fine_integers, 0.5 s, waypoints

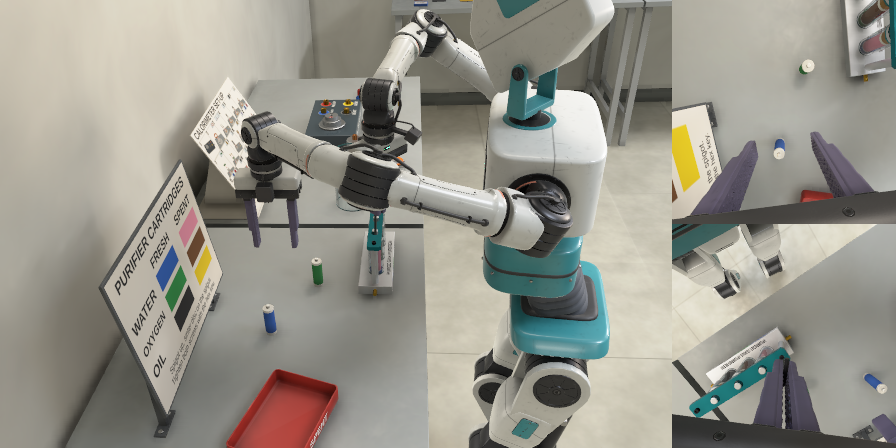R 367 46 239, 3 1 -100, 56 83 3, 4. L 571 150 205, 0 0 -100, -99 -12 0, 70. Base. Camera 136 1225 995, 22 -80 -55, -97 -23 -6
36701,4604,23936,9058,29837,353,444,57065,15031,20482,23539,-20786,44,7037,0,0,0

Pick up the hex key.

37674,4833,23736,16805,26516,20,0,57096,14896,20404,23519,-20787,32,7037,7,-20,-3
